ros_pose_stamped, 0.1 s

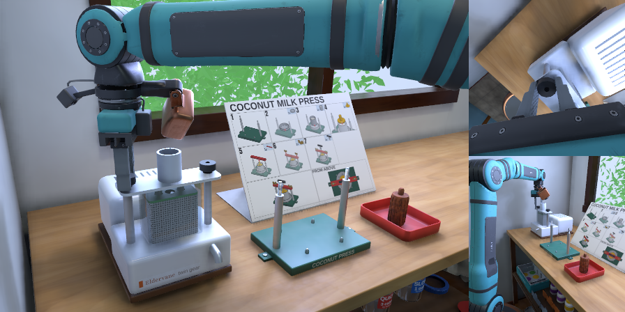R 542 421 1024, 0 0 -100, 92 -40 0, 29. Camera -53 550 1265, 83 -46 -32, -48 -88 2
pose: {position: {x: 0.5422, y: 0.4210, z: 1.0240}, orientation: {x: 0.837, y: 0.548, z: 0.001, w: 0.001}}
gripper: {position: 0.0290}

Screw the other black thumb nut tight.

pose: {position: {x: 0.5423, y: 0.4210, z: 1.0244}, orientation: {x: 0.839, y: 0.544, z: 0.001, w: 0.001}}
gripper: {position: 0.0420}
